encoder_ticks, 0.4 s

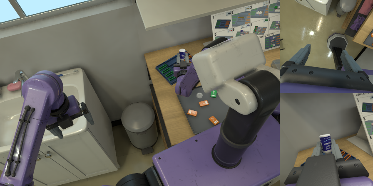R joints 108 -12 8 90 -111 -92 -167, 656 -223 928, 89 -45 -3, -45 -89 0, 31. L joints 159 80 60 120 9 -158 -67, 340 341 1205, 0 0 -100, 0 -100 0, 94. Torso joints 768. Base. Camera -71 197 1827, 56 -12 -82, -39 -91 -14
3277,1911,2139,3068,790,998,144,31,3852,2955,2732,3412,2152,248,1288,94,768,0,0,2048

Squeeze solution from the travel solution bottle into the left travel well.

3277,1911,2139,3068,790,998,144,1,3852,2955,2732,3412,2152,248,1289,94,768,0,0,2048
